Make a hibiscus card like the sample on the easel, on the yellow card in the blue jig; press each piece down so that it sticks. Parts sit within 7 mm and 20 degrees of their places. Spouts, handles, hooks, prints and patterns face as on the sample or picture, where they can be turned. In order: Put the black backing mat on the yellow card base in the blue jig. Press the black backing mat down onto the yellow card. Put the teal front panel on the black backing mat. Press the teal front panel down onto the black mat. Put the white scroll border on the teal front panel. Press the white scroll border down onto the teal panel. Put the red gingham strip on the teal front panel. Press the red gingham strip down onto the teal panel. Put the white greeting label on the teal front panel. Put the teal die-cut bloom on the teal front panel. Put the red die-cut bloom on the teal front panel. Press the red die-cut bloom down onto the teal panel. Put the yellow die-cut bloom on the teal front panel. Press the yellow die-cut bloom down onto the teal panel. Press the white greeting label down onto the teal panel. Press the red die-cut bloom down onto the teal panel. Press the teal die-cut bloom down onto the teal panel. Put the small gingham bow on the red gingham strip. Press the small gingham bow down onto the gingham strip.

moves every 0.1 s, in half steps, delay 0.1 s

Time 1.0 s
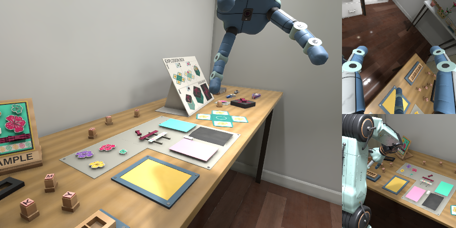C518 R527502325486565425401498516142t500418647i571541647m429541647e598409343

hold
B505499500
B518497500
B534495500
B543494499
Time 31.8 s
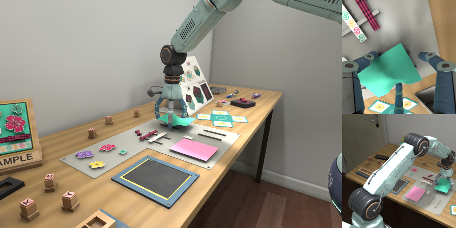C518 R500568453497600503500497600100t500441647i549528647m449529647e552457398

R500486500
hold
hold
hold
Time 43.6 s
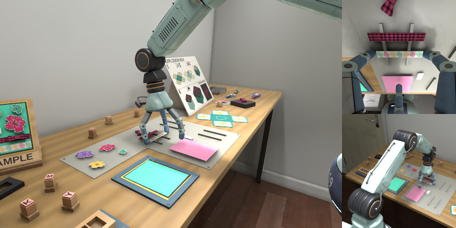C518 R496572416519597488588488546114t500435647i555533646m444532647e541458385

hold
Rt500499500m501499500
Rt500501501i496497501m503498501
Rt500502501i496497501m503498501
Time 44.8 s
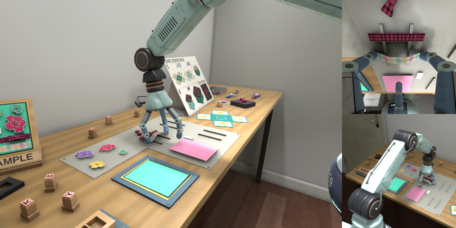C518 R496570416520597488588488546102t500439647i550529647m450529647e541457385

R500468500m499501500
R500478500
hold
R500500500
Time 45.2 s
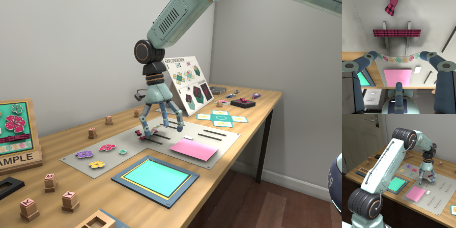C518 R496566416520597487588488546103t500439647i551529647m450529647e542454384

Rm499500500
R501500497
R505500481
R509500457
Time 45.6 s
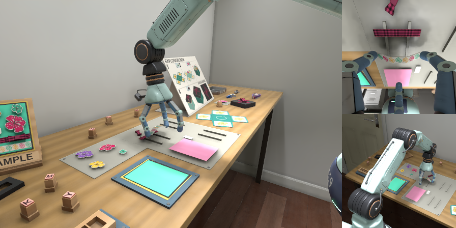C518 R496566414520597487588488546103t500439647i551529647m449529647e542453383

R515500430
R520500411
R522498401
R522498396
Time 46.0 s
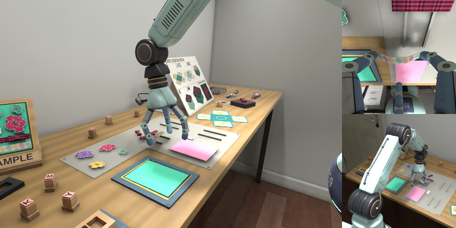C518 R500566397520597488588488546103t500440647i551529647m449529647e543445375

R523500394
R523500394
R524498396
R524500396
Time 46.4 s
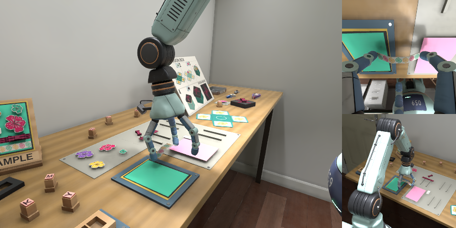C518 R505566373520597488588488546103t500439647i551529647m449529647e544437363

R522500401
R519502409
R516510432
R509516461
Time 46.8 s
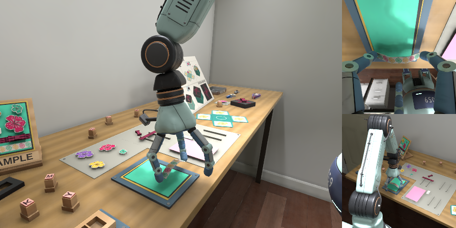C518 R509567354520597488588488546103t500440647i551529647m449529647e545434354

hold
R500504496
R500500500
hold
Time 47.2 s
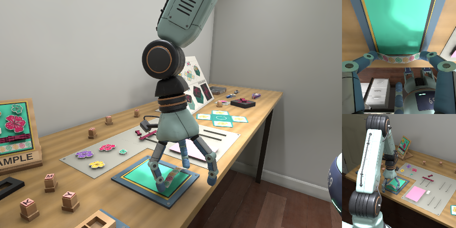C518 R509568352520597487588488546103t500440647i551529647m449529647e544434353

R500500500
R500506500
R499512498
R497514499
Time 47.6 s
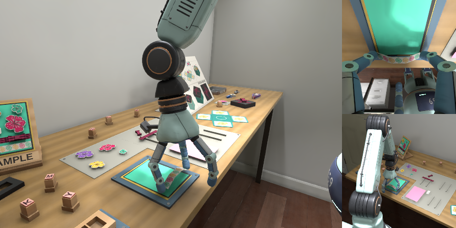C518 R509569352520597487588488546103t500440647i551529647m449529647e543435353

R497514499
R500508500
hold
hold
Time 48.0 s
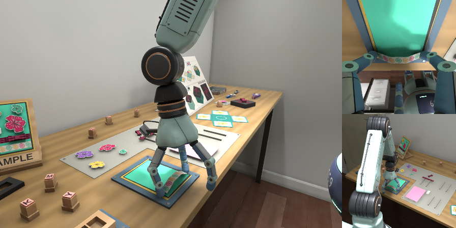C518 R509571352520597487588488546103t500440647i551529647m449529647e542436354

hold
Ri501501500m499501500
Rt500497500i503502500m497502500
Rt500495500i505503500m495503500
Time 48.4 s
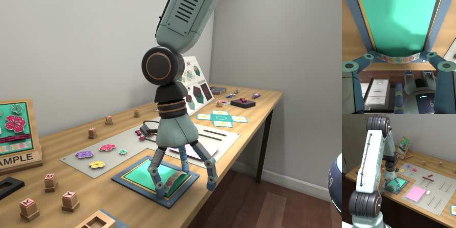C518 R509571352520597487588488546104t500439647i551530647m448530647e542436354

Rt500495500i506504500m495503500
Ri506503500
hold
hold
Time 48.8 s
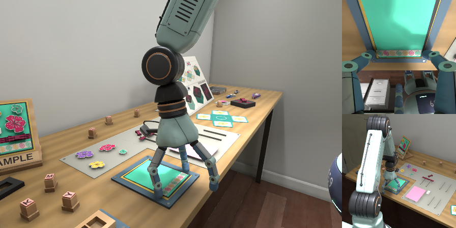C518 R509571352520597487588488546115t500434647i557533647m443533647e542436353

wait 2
R502500499
hold
Ri502501499
R502496499i501501499
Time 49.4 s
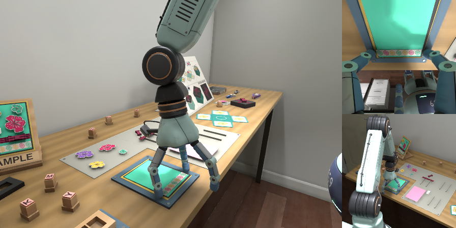C518 R509571351520597487588488546116t500434647i558533647m443533647e542436353

R502486499
R500484500i499500500
hold
hold
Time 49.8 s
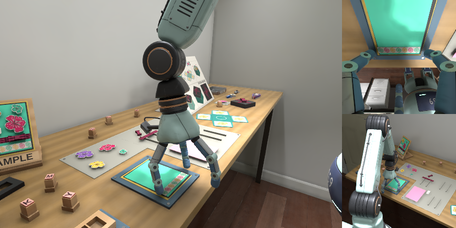C518 R510569351520597487588488546116t500434647i558534646m443533647e544434353

hold
R504500505506498504500
R509500511513498510500
R515498515519498513500
R518500516521498513500
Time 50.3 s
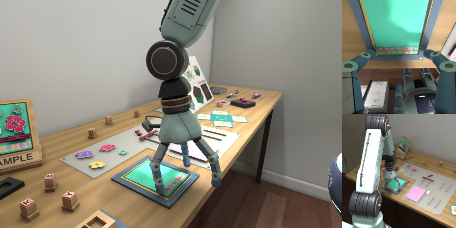C518 R511569353515599494588489546116t500434647i558534646m443533647e546432352

R513508514516498511500
R508516508510498507500
R503518503506498504500
R501516502
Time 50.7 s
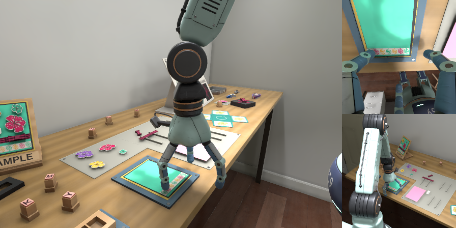C518 R513571356508600504588491546116t500434647i558534646m443533647e546431350

hold
R500508500
hold
hold
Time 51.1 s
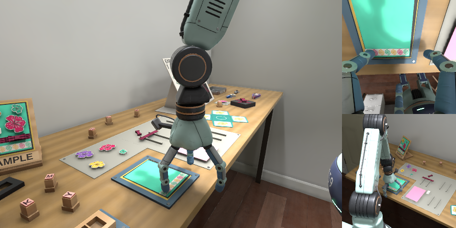C518 R513572356506600504588493547116t500434646i558534646m443533647e546431351

hold
R500490500t500499500
R503478503
R511482515
R518494527
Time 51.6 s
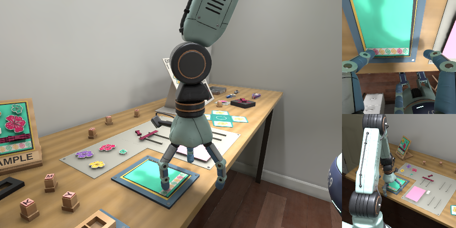C518 R513569356507600504588492547117t500433647i558534646m443533647e549429351

R518508531
R517516530
R510518518
R504514505
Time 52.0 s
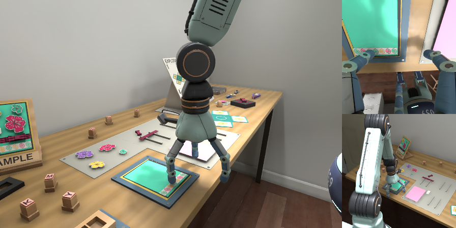C518 R517571363508600504588491547117t500433647i558534646m443533647e548430355

R500508500
R500508500t500501500
hold
Rt500501501
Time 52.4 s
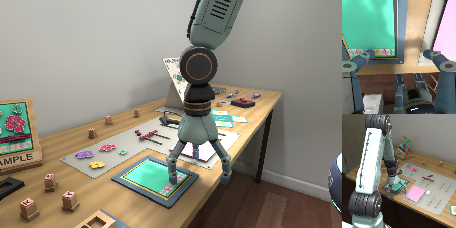C518 R517572363506600504588493547117t500433646i558534646m443533647e548430355

hold
hold
R500490500
R501478502
R508482514
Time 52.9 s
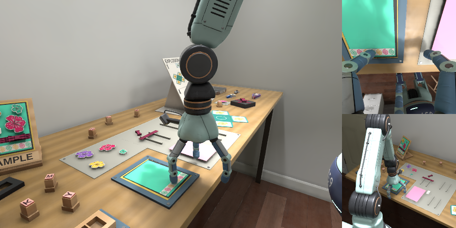C518 R518569363507600504588492547116t500434647i558534646m443533647e550428354

R518496527
R521508532
R517514528
R512516517
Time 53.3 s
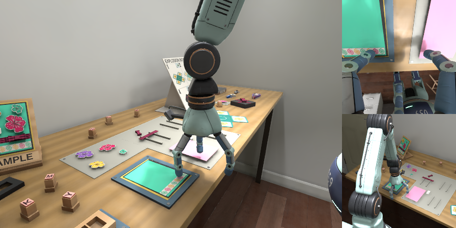C518 R521570369508600504588491547116t500434647i558534646m443533647e551428358

R504516505
hold
R500508500
hold
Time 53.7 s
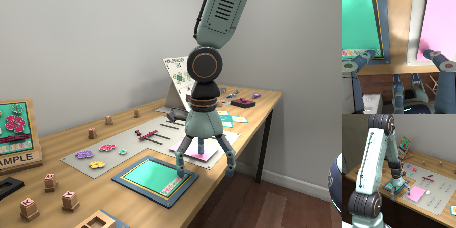C518 R522572370506600504588492547116t500434647i558534646m443533647e550429359

Rt500499500
hold
hold
R500492500t500497500i501501501m497502500
R498476501
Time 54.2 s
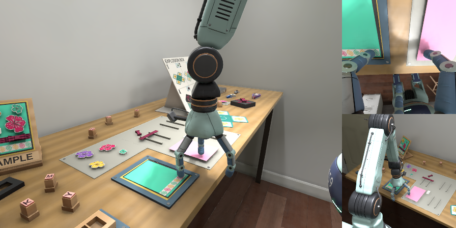C518 R522571370507600504588492547118t500433647i558534646m443533647e551429359

R491472510i501500500
R484478524499500498500
R468490547495500498500
R453498567495502498500
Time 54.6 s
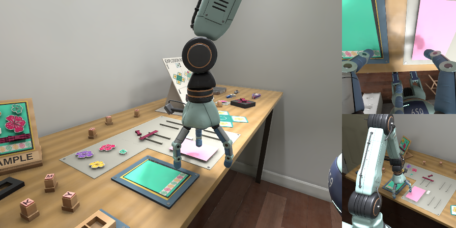C518 R518566375508600503588492547121t500431647i559534647m441534647e552428361

R444502577495502498500
R442504582496500500500
R442504582496500500500
R442504582494500501500
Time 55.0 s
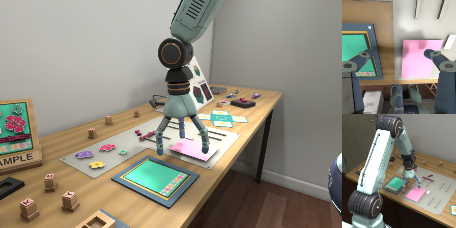C518 R506567393510600498588492546121t500431647i559534646m441534647e548436370

R442504582494500501500
R443504584496500500500
R445502579496502500500
R451502572496502500500
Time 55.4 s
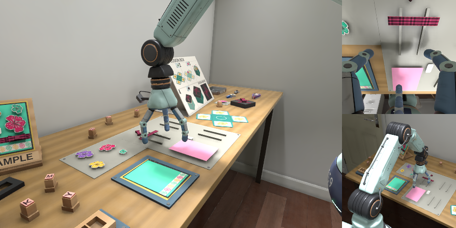C518 R494567410510599493588494546121t500431647i559534646m441534647e543448380

R462502554
R474502535498500501500
R488500516
R496502506
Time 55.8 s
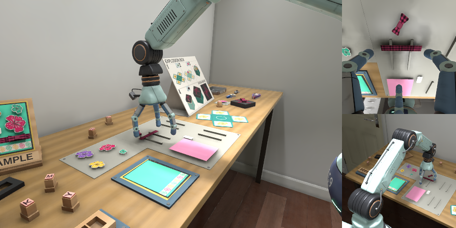C518 R488568419511599491589495546121t500431647i559534646m441534647e541456384

hold
R500500500
R500502500
R503512501502500499500
R503522503504500498500
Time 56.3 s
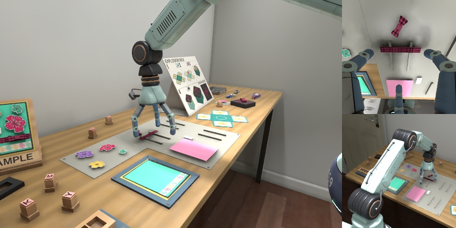C518 R488569419511599492589494546121t500431647i559534646m441534647e541457385

R503524501
R500522500
R500514500
hold
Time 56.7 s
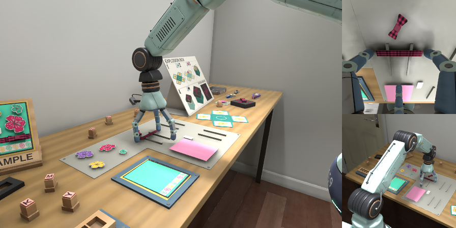C518 R488573419511599493589493546121t500431647i559534646m441534647e540459385

hold
R498500501t500507500i495497500m503498499
R496500502
R495500504i495497500m504498500
Ri497498500m505497500
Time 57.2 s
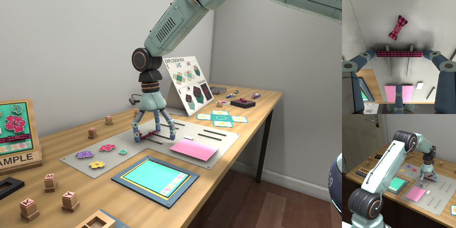C518 R488573420511599493589493546113t500436647i555532646m443533646e540460385

hold
Rt500499501i496497501
Rt500500501i495497501m503498501
Rt500501500
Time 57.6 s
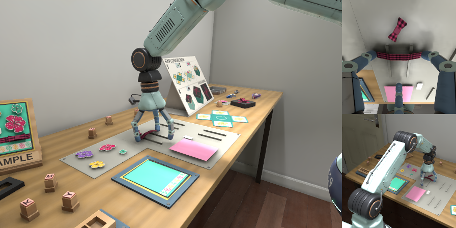C518 R488573420511599493589493546107t500437647i553530646m448530646e540460385

Rm503498500
Rt500502500
Rt500502500
Ri499500500
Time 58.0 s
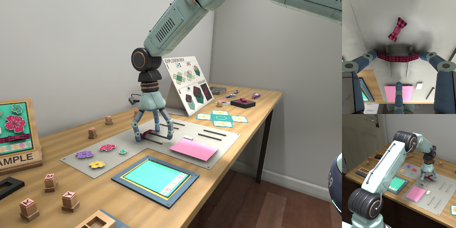C518 R488573420511599493589493546102t500438647i550529647m451528647e540460385

R500500500i500500499m499501500
R500492500m498501500
R500482500t500501500i501500500
R500470500
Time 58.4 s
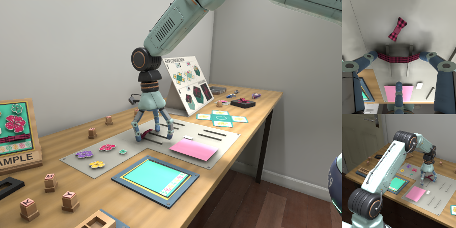C518 R488571420511599493589493546102t500440647i550529646m450529647e540459385

R500468500
R500478500
Rm499501500
hold
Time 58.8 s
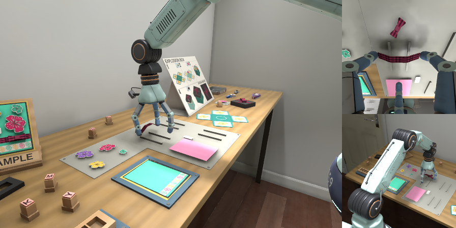C518 R488566420511599493589493546102t500440647i551529647m449529647e541456384

hold
R504500483
R508500464
R515500441
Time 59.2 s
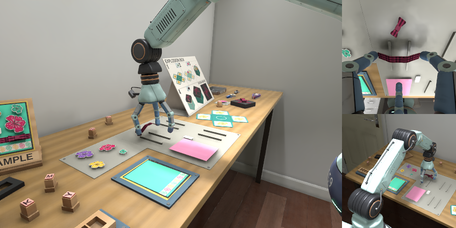C518 R488566418511599493589493546103t500440647i551529647m449530647e541454382

R521500423
R525500413
R525500408
R526500405
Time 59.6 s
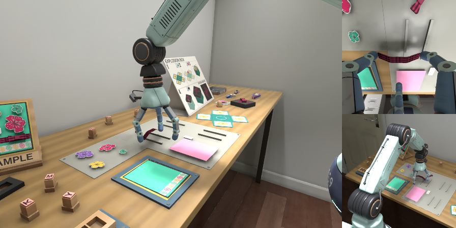C518 R493567401511599494589493546103t500440647i551529647m449530647e543444374

R525498408499502498500
R525498408
R525500408
R525500408
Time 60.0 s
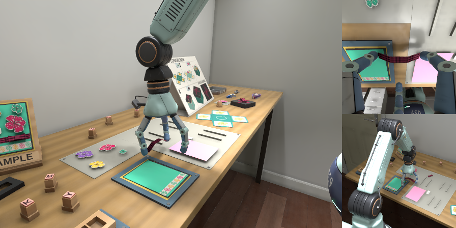C518 R498566380511599494589493545103t500440647i551529647m449530647e544437364

R525500408
R523502413
R521504423
R514510448
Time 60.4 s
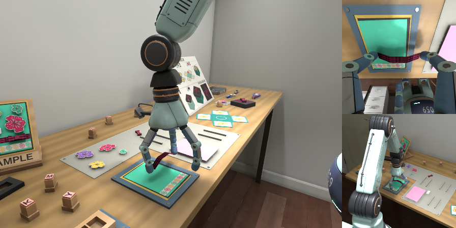C518 R503567361511599493589493545103t500440647i551529647m449530647e545433355

R509516470
R503512488
hold
hold
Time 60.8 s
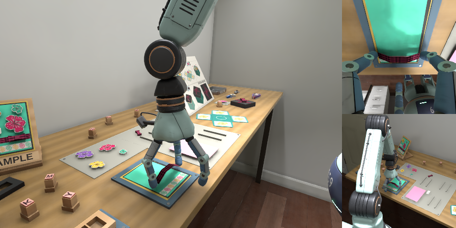C518 R505569355511599493589493545103t500440647i551529647m449530647e544434353

hold
R499506498
R497512499498500501500
R497514499
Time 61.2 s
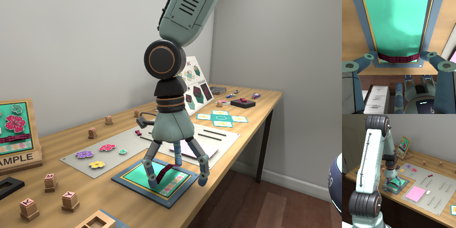C518 R505570354511599492589493545103t500440647i551529647m449530647e544435353

R500512500
hold
R500502500
hold
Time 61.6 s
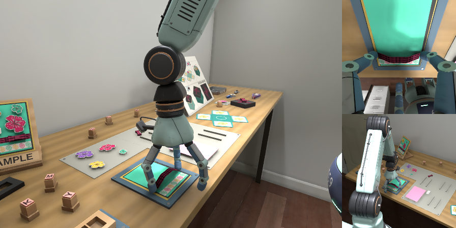C518 R505572354511599492589494545103t500440647i551529647m449530647e543436353

hold
Ri501500500
Rt500498500i502501500m498501500
Rt500495500i504502500m496502500
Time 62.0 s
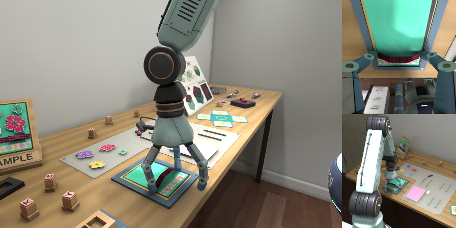C518 R504572354511599492589494545103t500440647i551530647m449530647e543436353

R502500499t500494500i506503500m494503500
Ri506503500
Ri505503500
Ri502501500
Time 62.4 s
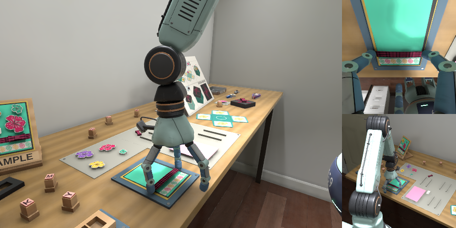C518 R505572354511599492589494545115t500434647i557533647m443533647e543435353

hold
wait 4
R501498497
R501490497
R500484500
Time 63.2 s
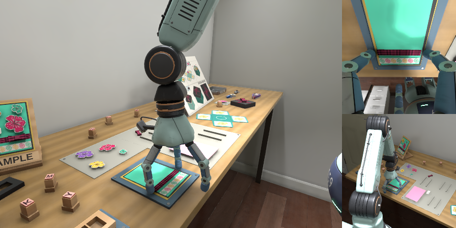C518 R505571354511599492589494545116t500434647i558533647m443533647e543435353

R500488500
hold
R500500500
hold
R501500502
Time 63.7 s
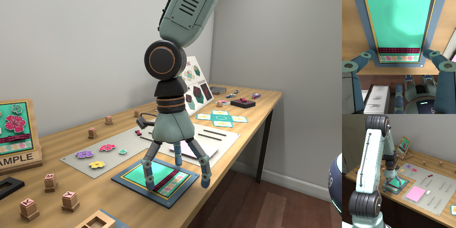C518 R505569354511599492589494545116t500434647i558533647m443533647e544434353

R507498510507498501500
R513498519514498502500
R515504520515498504500
R514512516514500502500
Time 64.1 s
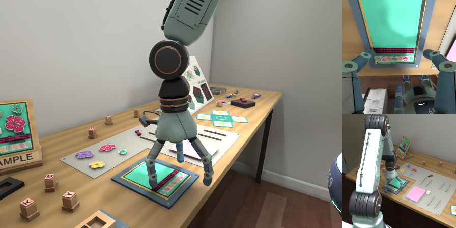C518 R507570358509600500588492546116t500434647i558533647m443533647e545432352

R508516509509500500500
R502516504
R501510502
Rt500499500
